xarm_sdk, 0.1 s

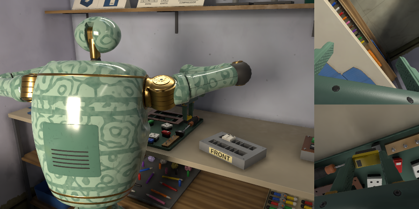R 465 -307 114, 1 0 -100, -89 46 -1, 43. L 438 351 125, -1 0 -100, -37 93 0, 110. Base. Camera -815 -396 595, 93 18 -31, 18 -98 -2
right.set_servo_cartesian([465.3, -306.5, 113.5, -179.6, 0.4, -117.3])
right.set_gripper_position(334)
left.set_servo_cartesian([437.7, 351.0, 125.4, -179.9, -0.4, -158.2])
left.set_gripper_position(850)
base.move(0.0, 0.0, 0.0)

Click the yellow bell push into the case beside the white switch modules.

right.set_servo_cartesian([437.9, -363.5, 115.0, -179.9, -0.1, -121.4])
right.set_gripper_position(265)
left.set_servo_cartesian([437.7, 351.1, 125.5, -180.0, -0.4, -158.2])
base.move(-0.1, 0.0, 0.0)
